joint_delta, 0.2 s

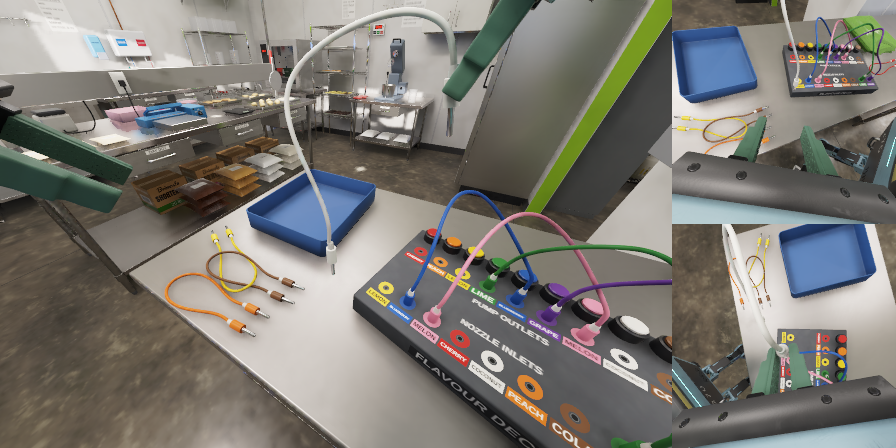R joints 158 34 -80 87 122 -97 5, 471 -122 1262, 20 35 -92, 86 -51 0, 14. L joints 141 68 -63 123 122 -78 5, 393 202 1196, 33 -62 -71, -88 -47 0, 46. Torso joints 369. Base. Head 0 37. Camera 214 0 1285, 80 0 -60, 0 -100 0

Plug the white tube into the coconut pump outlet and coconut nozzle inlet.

R500497512515506507506486 L501500500500500500500500 B500500500 E499500
